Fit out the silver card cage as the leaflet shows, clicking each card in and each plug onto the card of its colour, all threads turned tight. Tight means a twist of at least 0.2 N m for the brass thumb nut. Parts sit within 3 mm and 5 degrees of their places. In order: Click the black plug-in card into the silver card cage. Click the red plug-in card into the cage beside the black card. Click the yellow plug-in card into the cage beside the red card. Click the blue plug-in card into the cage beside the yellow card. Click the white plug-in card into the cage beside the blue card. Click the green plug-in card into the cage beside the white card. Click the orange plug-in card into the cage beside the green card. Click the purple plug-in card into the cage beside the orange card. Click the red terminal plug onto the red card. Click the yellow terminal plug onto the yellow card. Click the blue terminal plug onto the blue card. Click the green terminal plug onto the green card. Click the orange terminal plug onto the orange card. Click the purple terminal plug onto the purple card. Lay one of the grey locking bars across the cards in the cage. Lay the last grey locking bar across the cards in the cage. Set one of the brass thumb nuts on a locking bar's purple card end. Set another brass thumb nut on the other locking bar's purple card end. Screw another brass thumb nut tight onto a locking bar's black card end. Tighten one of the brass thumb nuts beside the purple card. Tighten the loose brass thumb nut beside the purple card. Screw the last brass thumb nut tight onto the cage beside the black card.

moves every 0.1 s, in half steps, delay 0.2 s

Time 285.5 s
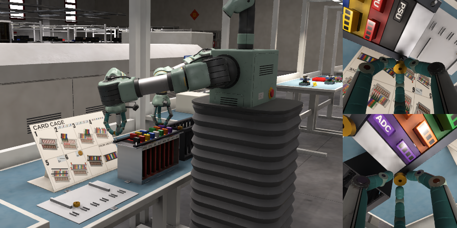C511 R492604717500600500404500527030t500477647i520512646m480511647e555520742 L446600649501600500537500407019t500518646i515492646m484491646e455545578

hold
hold
L500498500
L498500499
hold
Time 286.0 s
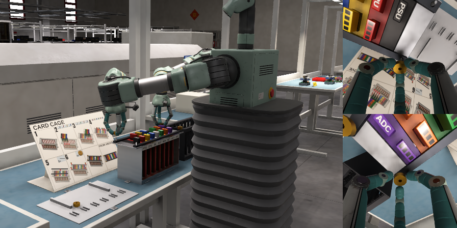C511 R493604717500600500404500527030t500477647i520512646m480511647e555520742 L446600649501600500537500407020t500518646i515492646m484492646e455545578

hold
hold
L503502497498500501500
L505508495496500499500
L505512495496500499500
